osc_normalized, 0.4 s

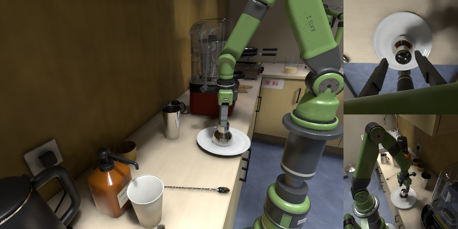R 289 38 110, 0 0 -100, 28 -96 0, 68. Camera 158 698 462, 43 -79 -43, -89 -46 -6

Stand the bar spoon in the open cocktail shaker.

[0.178, 0.521, 0.012, 0.010, -0.046, 0.029, 0.40]
